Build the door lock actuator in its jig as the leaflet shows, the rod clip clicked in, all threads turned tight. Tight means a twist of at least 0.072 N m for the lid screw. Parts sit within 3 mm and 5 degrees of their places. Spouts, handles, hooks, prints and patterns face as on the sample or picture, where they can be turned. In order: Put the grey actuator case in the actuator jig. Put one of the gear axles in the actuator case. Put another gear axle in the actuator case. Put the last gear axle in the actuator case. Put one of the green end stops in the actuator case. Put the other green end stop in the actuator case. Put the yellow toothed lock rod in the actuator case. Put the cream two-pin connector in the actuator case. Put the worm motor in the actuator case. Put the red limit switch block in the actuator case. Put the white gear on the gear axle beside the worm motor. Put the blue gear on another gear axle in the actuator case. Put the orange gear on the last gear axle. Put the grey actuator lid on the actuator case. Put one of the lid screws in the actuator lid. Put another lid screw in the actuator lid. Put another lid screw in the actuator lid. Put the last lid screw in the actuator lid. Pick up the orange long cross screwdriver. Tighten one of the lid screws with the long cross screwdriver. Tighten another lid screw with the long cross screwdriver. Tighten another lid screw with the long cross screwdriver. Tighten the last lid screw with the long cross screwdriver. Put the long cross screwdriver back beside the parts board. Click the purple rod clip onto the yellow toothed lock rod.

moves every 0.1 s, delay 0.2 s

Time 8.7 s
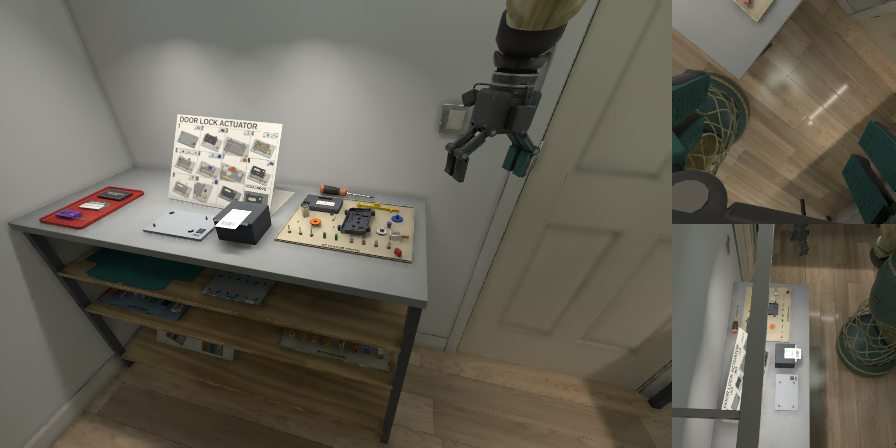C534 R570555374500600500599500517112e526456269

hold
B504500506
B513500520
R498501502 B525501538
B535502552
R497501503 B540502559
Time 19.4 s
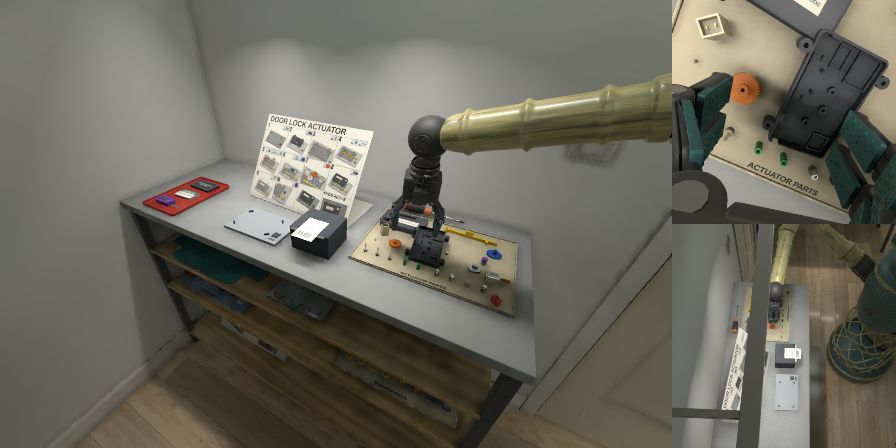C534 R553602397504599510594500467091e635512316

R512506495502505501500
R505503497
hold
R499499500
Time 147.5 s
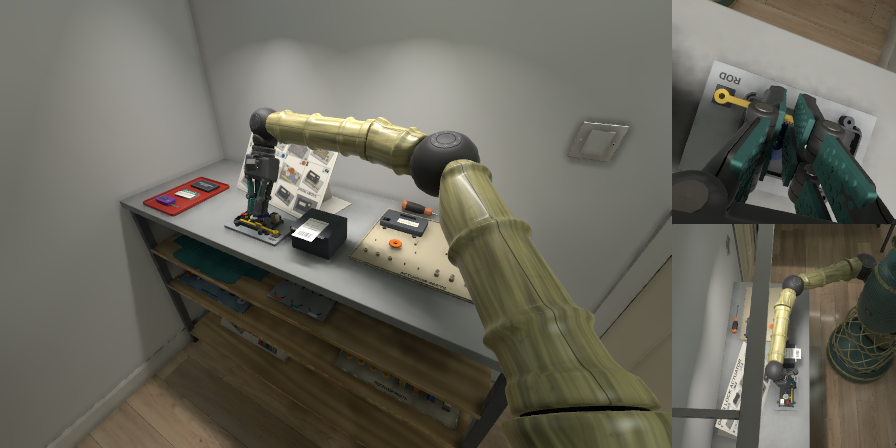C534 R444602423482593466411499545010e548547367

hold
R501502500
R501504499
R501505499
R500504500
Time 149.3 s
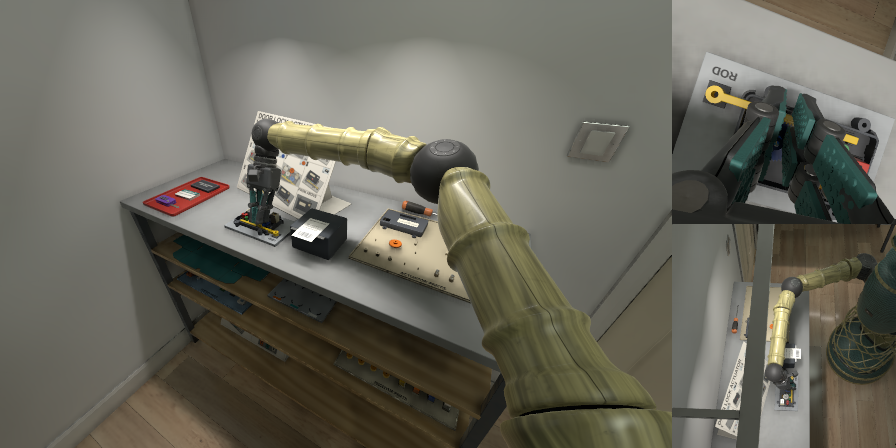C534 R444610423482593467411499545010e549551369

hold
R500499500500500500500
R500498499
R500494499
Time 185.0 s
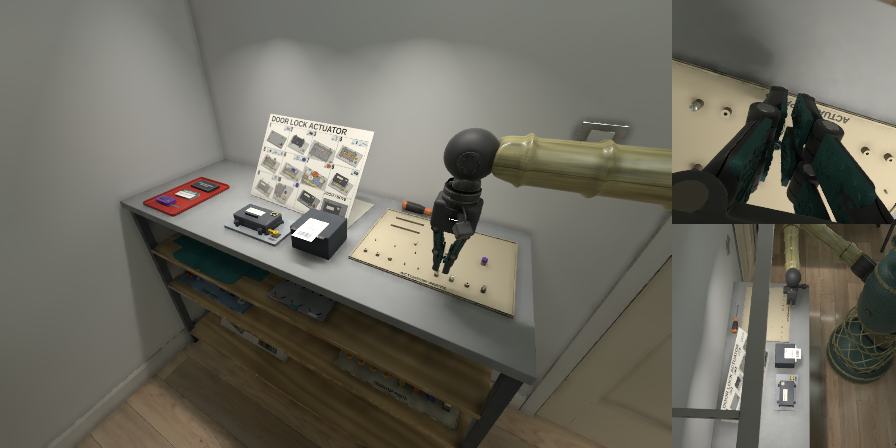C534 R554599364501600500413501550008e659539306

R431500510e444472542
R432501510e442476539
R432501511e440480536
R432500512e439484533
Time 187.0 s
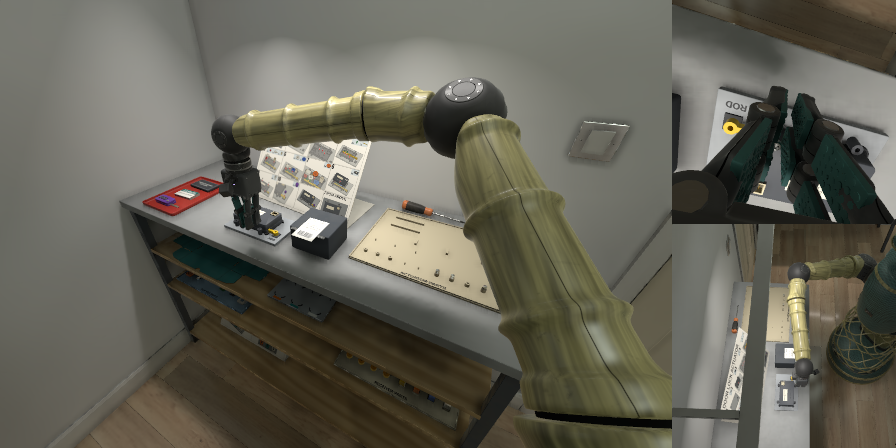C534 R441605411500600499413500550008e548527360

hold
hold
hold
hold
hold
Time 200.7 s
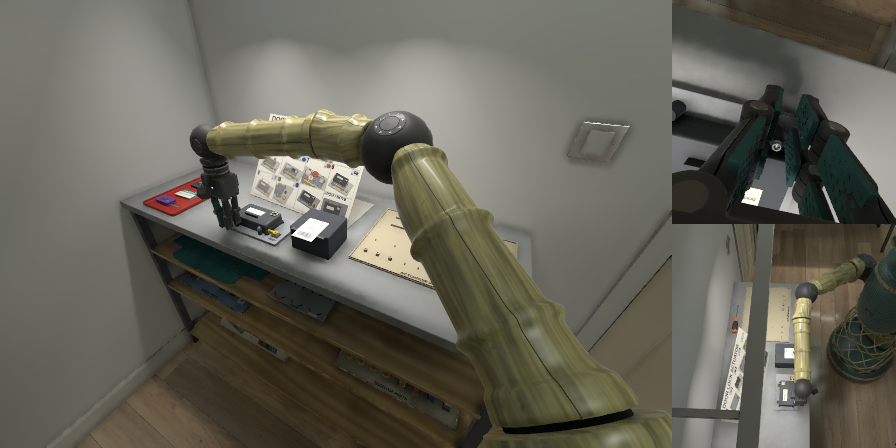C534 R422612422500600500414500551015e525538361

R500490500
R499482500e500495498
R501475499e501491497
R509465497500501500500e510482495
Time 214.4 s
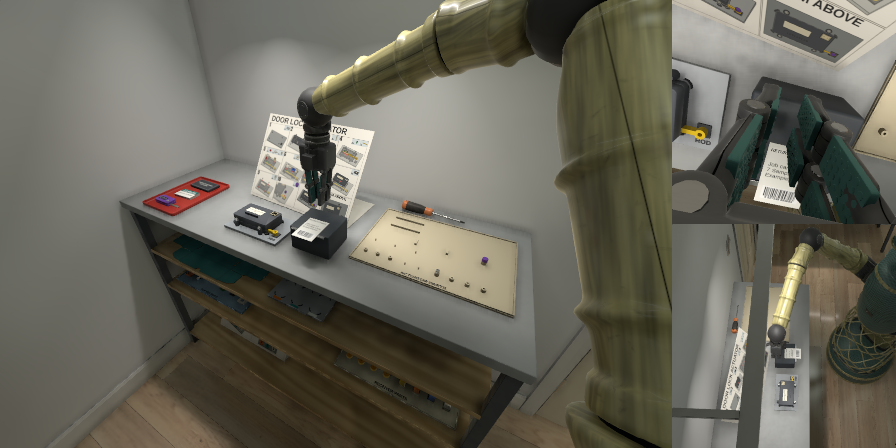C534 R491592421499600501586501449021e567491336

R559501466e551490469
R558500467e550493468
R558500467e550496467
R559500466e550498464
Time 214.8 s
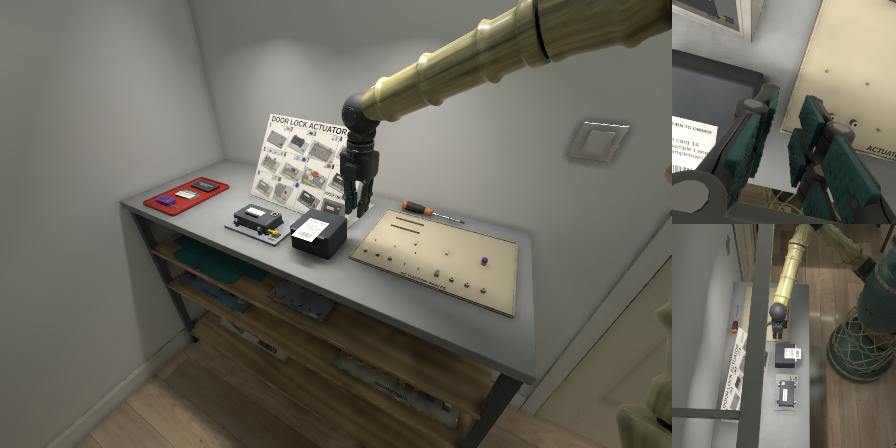C534 R517592406499600501586501449021e590485322

R559500466e549501462
R559501467499500499500e548505461
R556508469e545509464
R551517471e541512470
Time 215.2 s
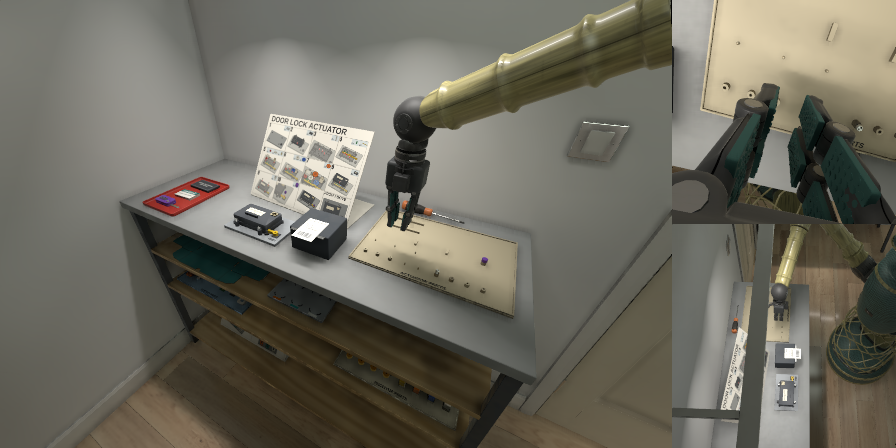C534 R542592391499600501586501449021e613484306

R535528481e525511487
R517535491e509509504
R505531498e499506511
R501519499e497504509
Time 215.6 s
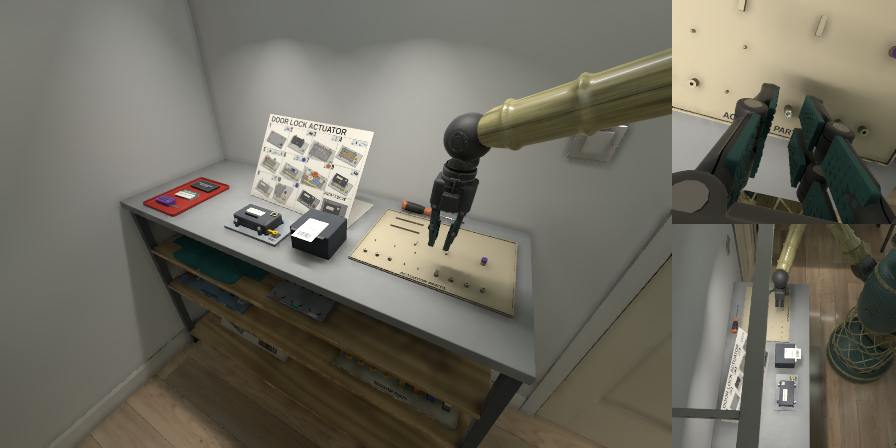C534 R562599380499600501586502449021e630489294

R501507499
hold
R499500500
hold
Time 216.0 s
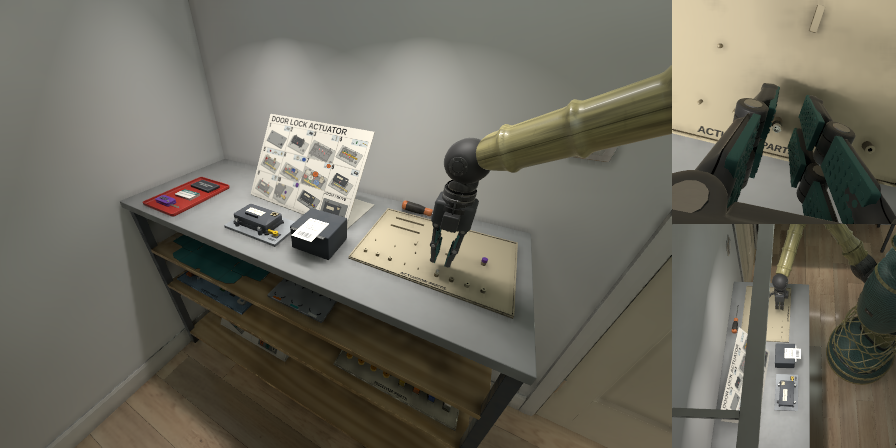C534 R564608379500600500586500449021e630491297

hold
hold
R499499501
hold
R499500500
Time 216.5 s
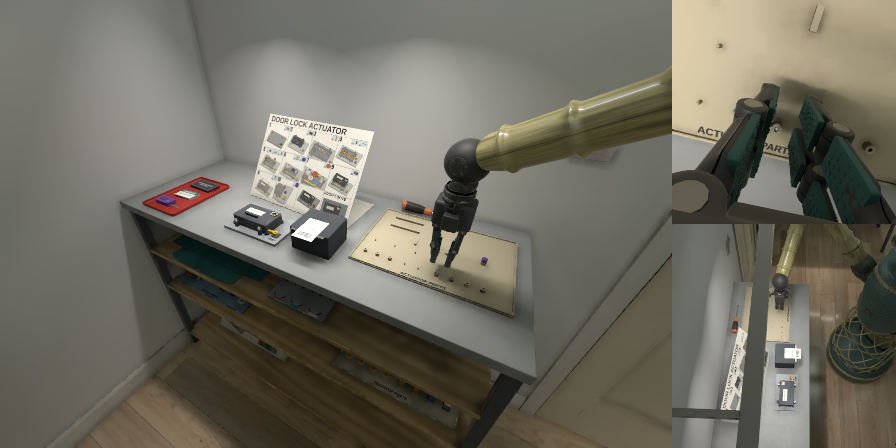C534 R564608379500600500586500449021e630491297

hold
hold
hold
R499507500
R499515500
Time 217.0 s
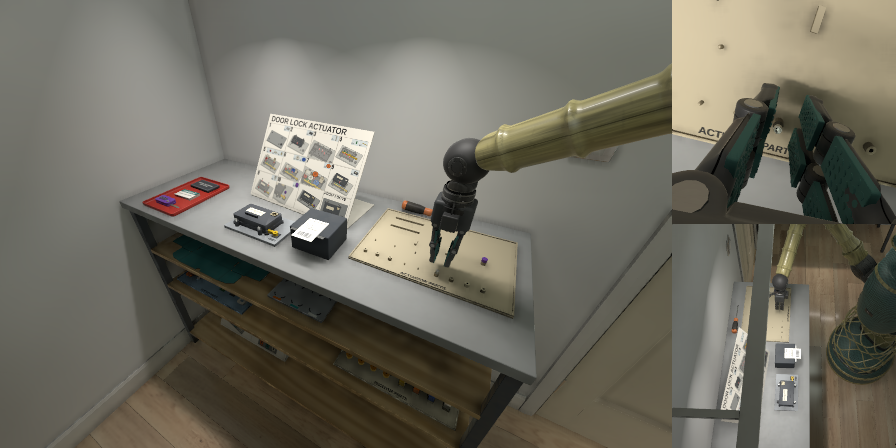C534 R564608379500600500586500449021e630491297

R500517500
R500513499
R500507499500500500500e501504504
R500502499500500500479
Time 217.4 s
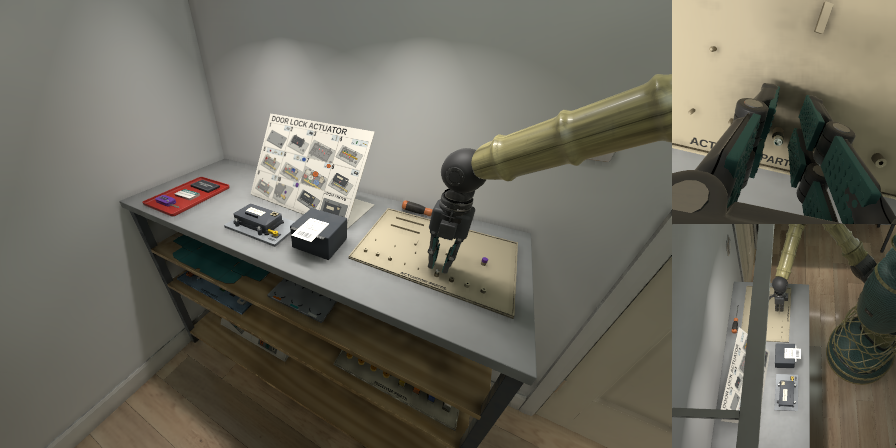C534 R564614379500600500586500449021e629492299

hold
hold
hold
R499499500
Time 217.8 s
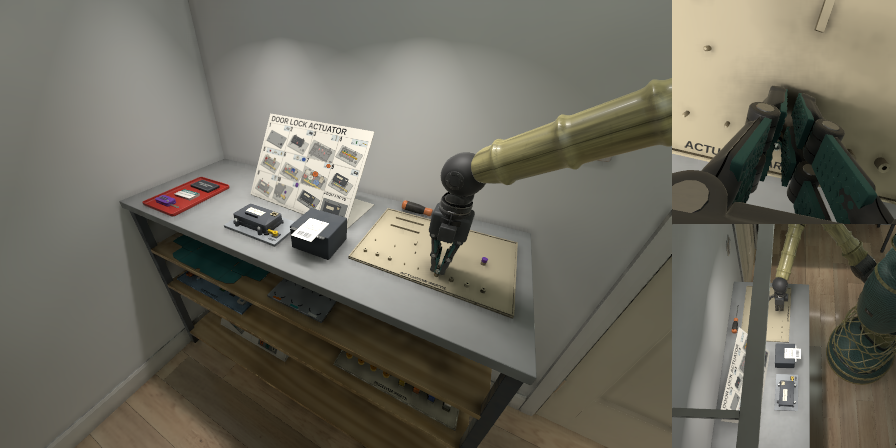C534 R564615379500600500586500449008e629493300

R499496500
R499491500
R499484500
R499477500e503496490
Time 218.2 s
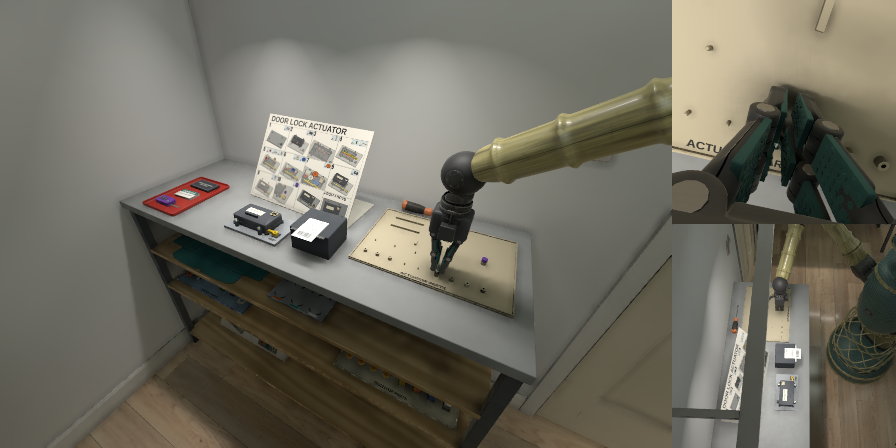C534 R563614379500600500586500449008e629492300

R497464501e503493486
R492453505e497489486
R476455514e482486501
R459467523e467486519
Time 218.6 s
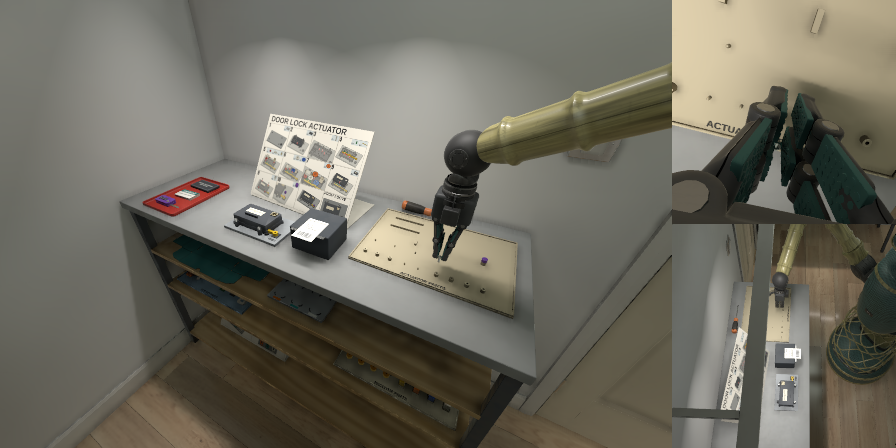C534 R563601379500600501586501449008e630490295

R448483530e456489533
R443495532e451494539
R442500532e451498540
R442501533e451501539
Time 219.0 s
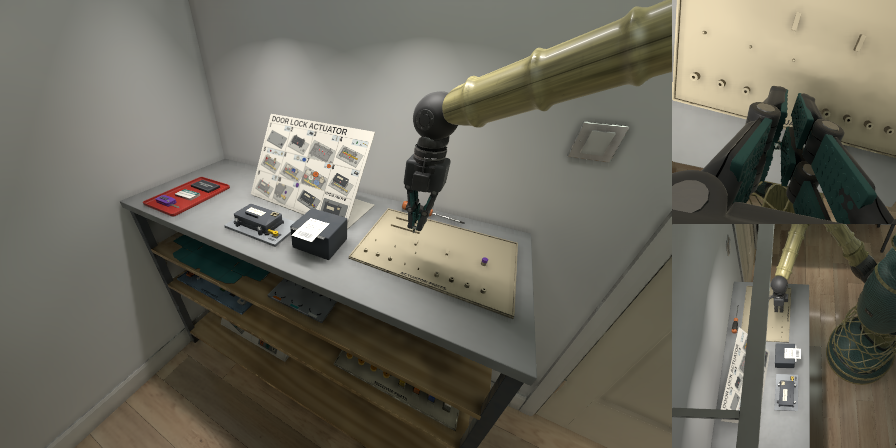C534 R545589390501600500586499449008e617484301

R442501533e450504537
R442501533e450507535
R441501533e449509533
R441501534e449512532
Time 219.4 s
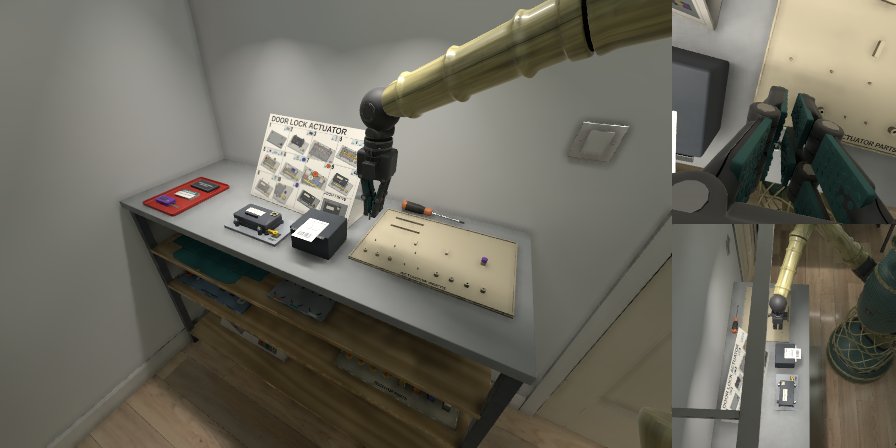C534 R520589404500600499586499449008e595484318

R442501534e449515530
R442501533e448518528
R442501533e447520527
R441501534e446524526
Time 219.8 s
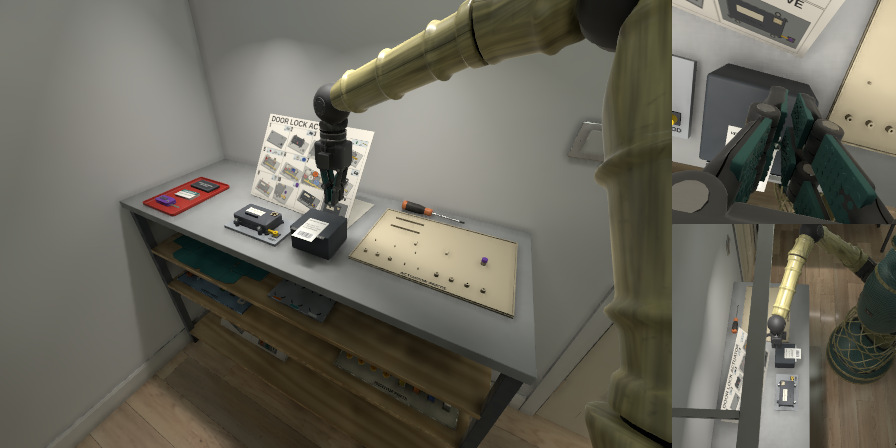C534 R495589418500600499586499449008e573489332

R441501534e445527524
R442502533e444531522
R441501533e442536520
R443502533e441541518
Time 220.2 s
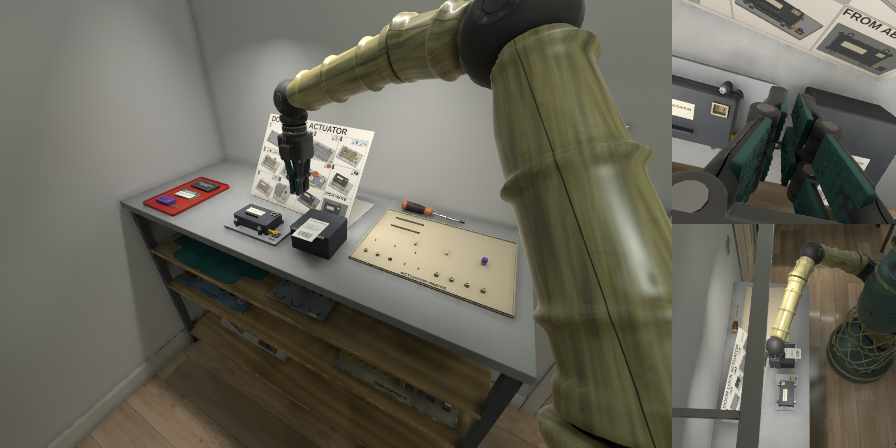C534 R470589433500600499586499449008e550499343

R446506532e441547516
R450511529e442552514
R463523522e455547510
R477536513e473537508
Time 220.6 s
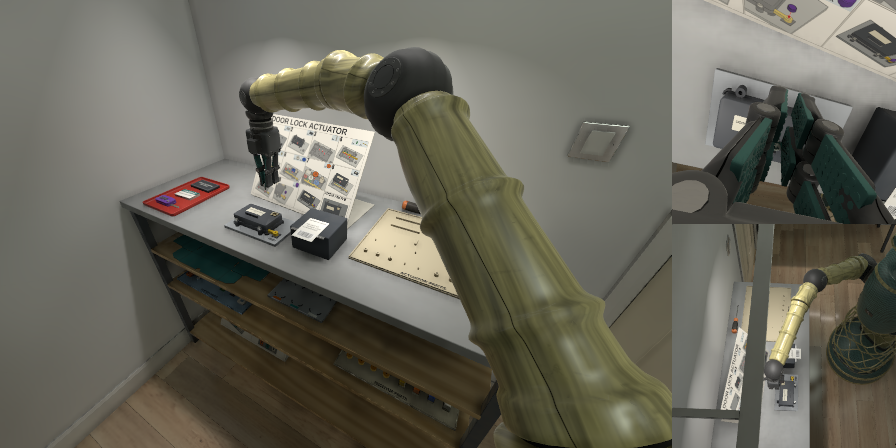C534 R447590446500600499586500449008e524517352

R490537507e490523506
R498529503e499512505
R500517501
R500507500
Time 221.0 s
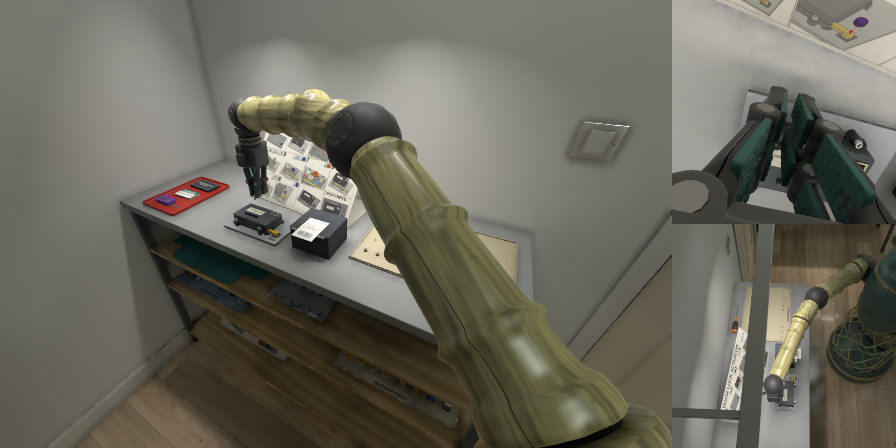C534 R438604451500600500586500449008e510534355

hold
hold
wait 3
R501501499
hold
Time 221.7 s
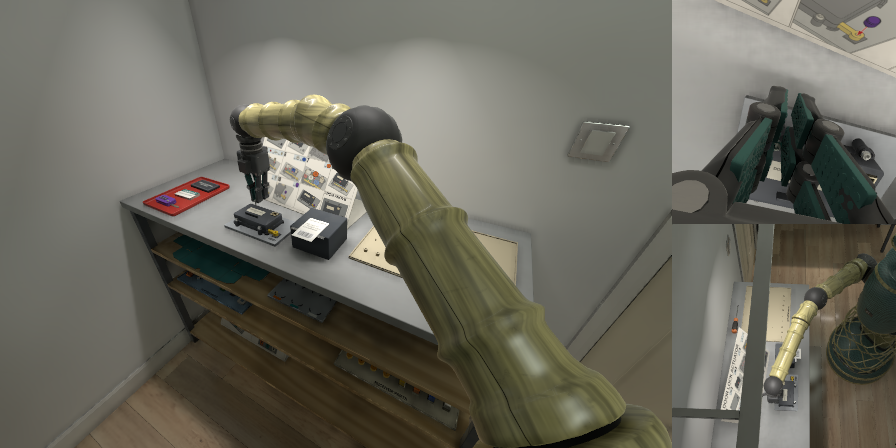C534 R438607451500600500586500449008e511535356

hold
hold
R500502500
R500505499500501500500
R500507499
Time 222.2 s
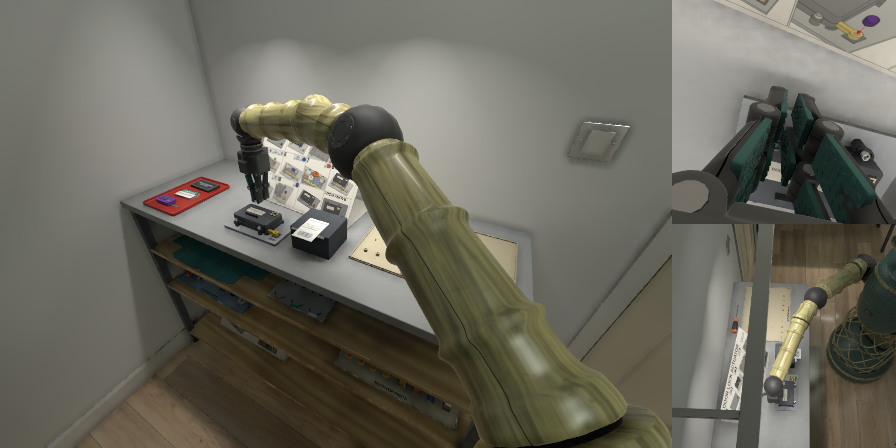C534 R438607451500600500586500449008e511535356

R500507500
R500506500
R500505500
hold
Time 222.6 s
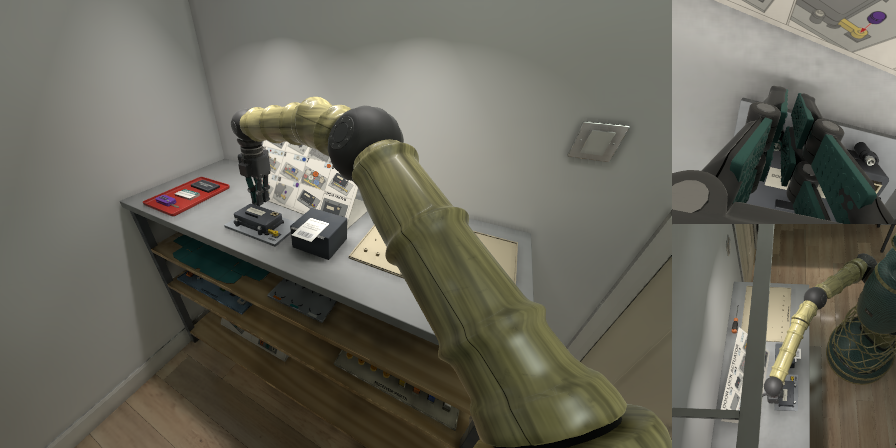C534 R438610451500600500586500448008e511535356

hold
hold
R500502500
R500504500500500500510
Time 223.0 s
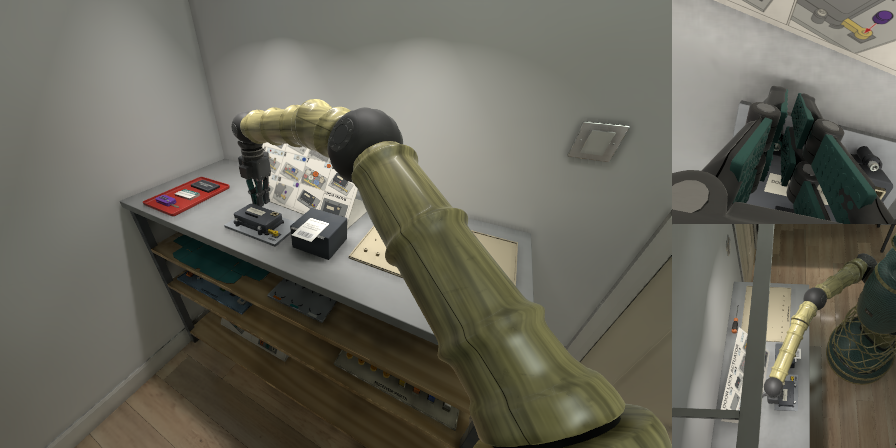C534 R438611451500600500586500448008e511536357

R500503500500500500506
hold
hold
R500499499
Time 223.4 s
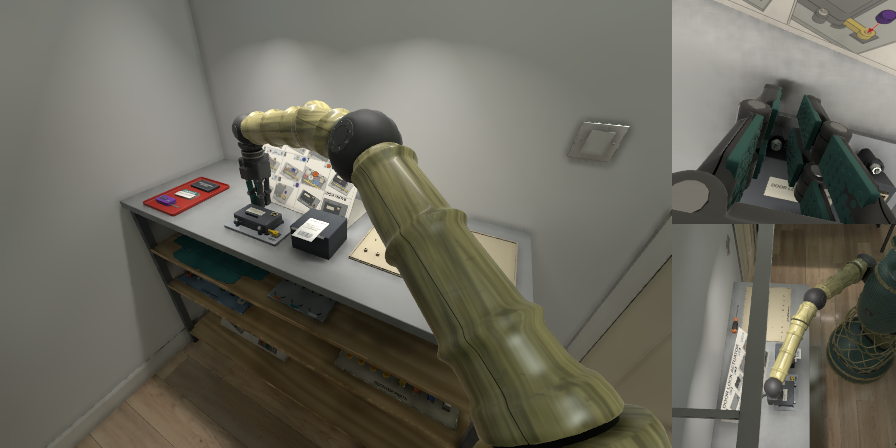C534 R438612451500600500586500448014e511536357

R500495499
R500489500
R500482500
R501475499
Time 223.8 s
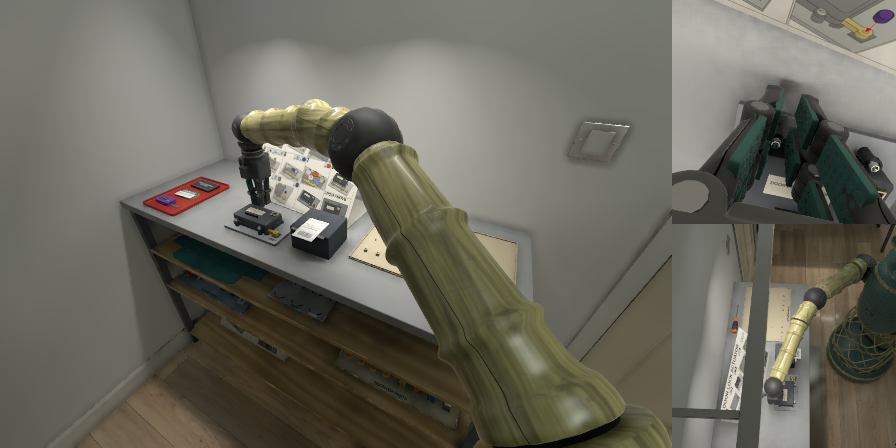C534 R438611451500600500586500448014e511536357

R506462497
R513454492e515471492
R528464483e536457491
R542482475500500500528e552450489
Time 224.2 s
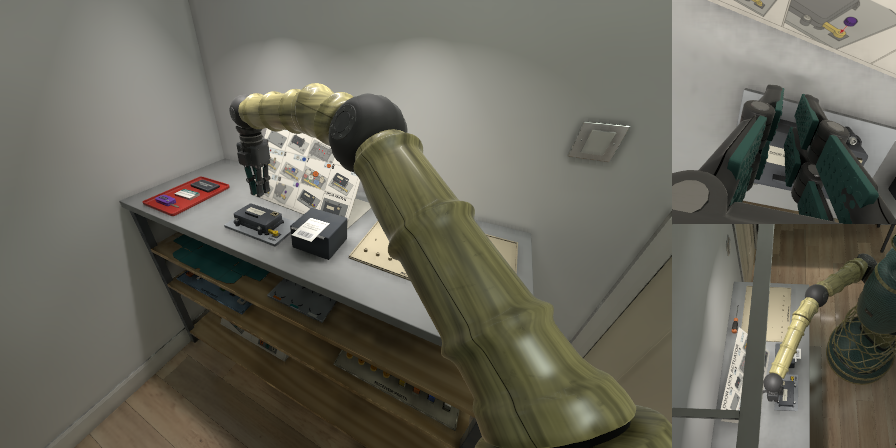C534 R440598450500600500586500449014e512531355

R552493471e558450485
R555497468499501500500e558457483
R556499466499506499500e554462481
R556500467498511497500e545466479
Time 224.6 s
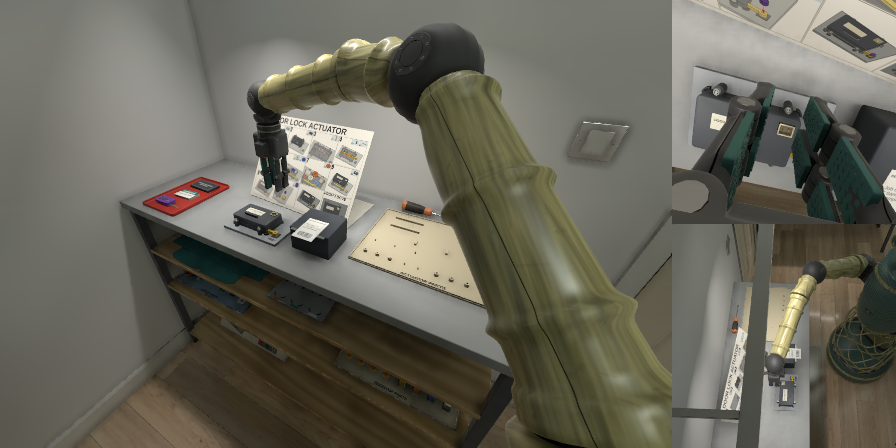C534 R458590440500600501586501448039e531511349

R556500467497515496500e538469477
R556500467497518496500e534471475
R557500467498521495500e529473473
R557500467498523494500e525473472
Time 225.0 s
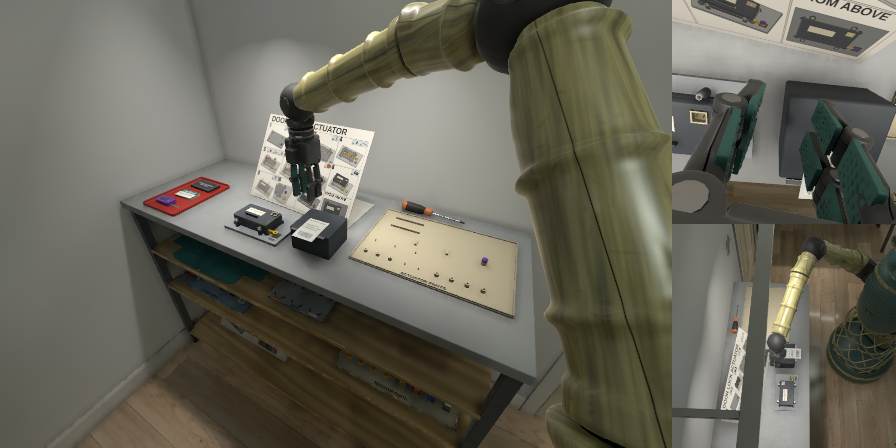C534 R482590425503600499575497434042e552495340

R556500467498524493500e520475472
R557500469498525493500e516476471
R559501471499525492500e513478471
R560501474500526492500e510481473
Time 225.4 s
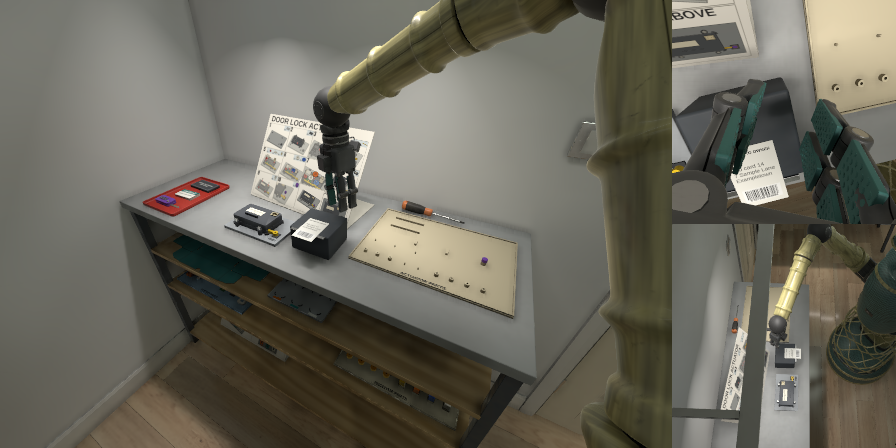C534 R507590411510599494548490413042e564483327

R562502480500526491500e507484476
R564502487501526491500e504488482
R564504499501526490500e501494491
R562505512502525490500e497501503
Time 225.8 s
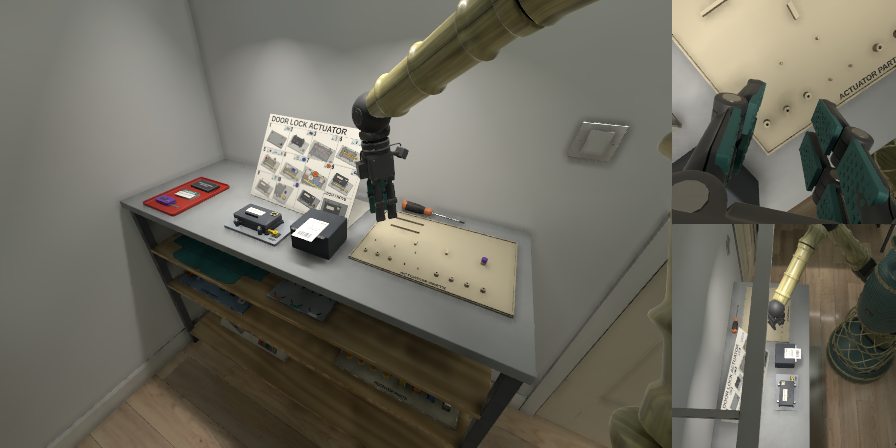C534 R533591401518598489512487402042e569474315

R554506529502523491500e491510517
R546507543503522491500e485519529
R538508552503520491500e483527537
R533509556503517491500e483532541
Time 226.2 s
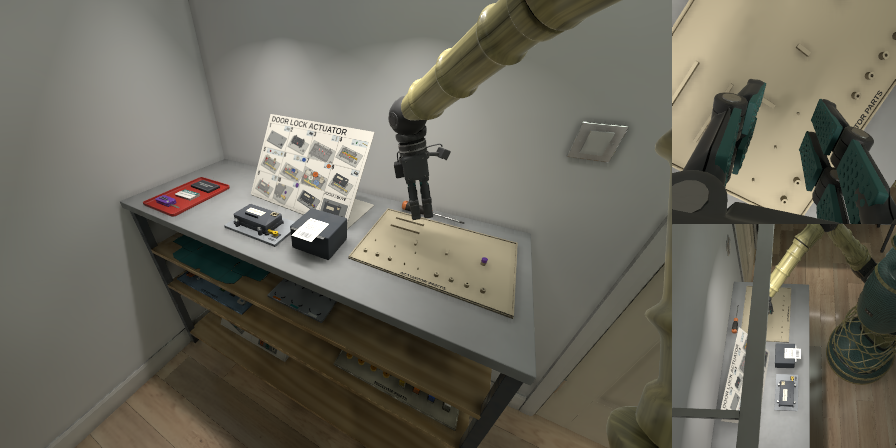C534 R557593408525595484475491404042e569474316

R524513557503514493500e484538544
R514518558503511494500e484544546
R502522552502506496500e485544541
R492522541e486538532
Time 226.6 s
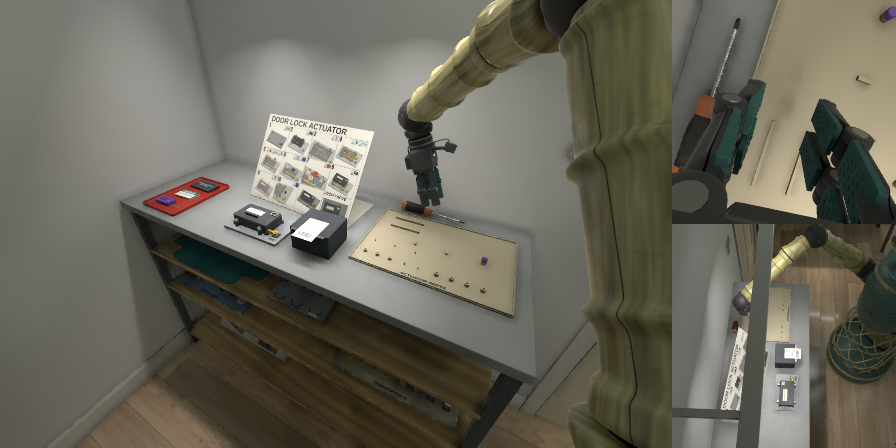C534 R570597432530593480452497413042e564488333

R490517527e489528522
R491511517
R495506509
hold
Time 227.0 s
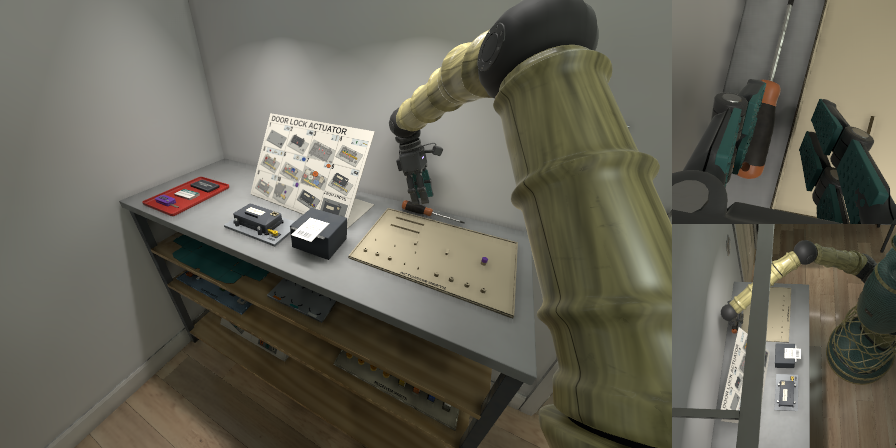C534 R568605447532593480449499414042e559504347

R499500500501500500500
hold
hold
R501504503
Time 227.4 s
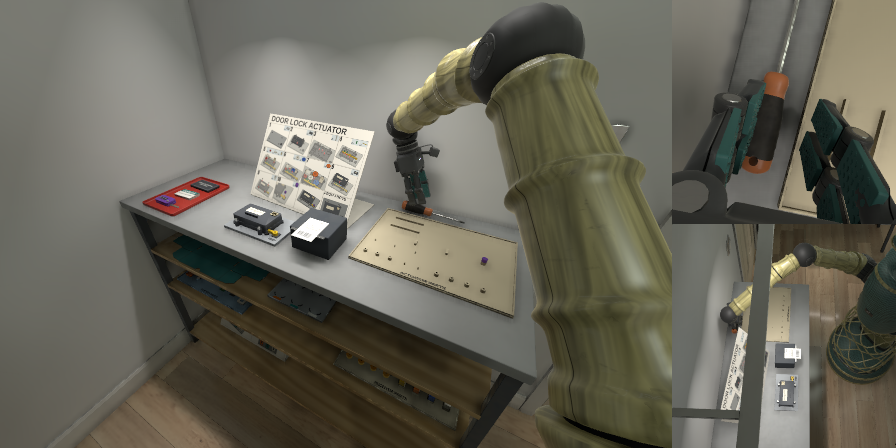C534 R567606449532593481449500414042e557506349

R501510507
R501516508
R500520507500499500500
R500518504
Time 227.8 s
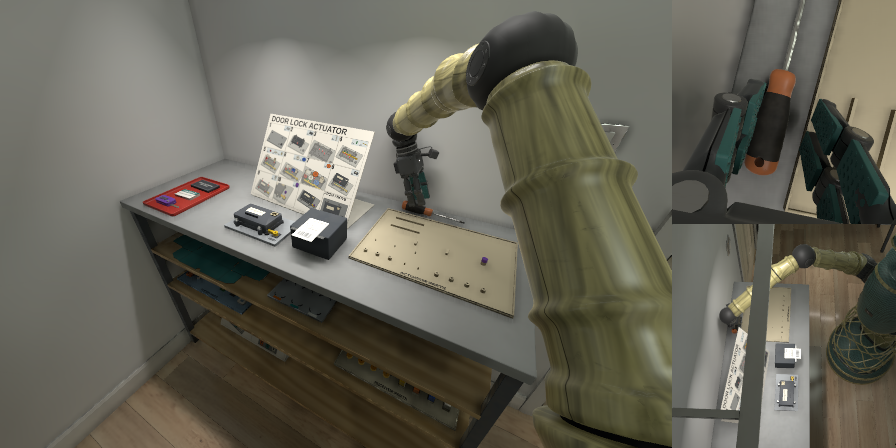C534 R567609451532593481449500414042e557508350

R500513501
R500507499
R500502499500500500460
R499499500500500500460
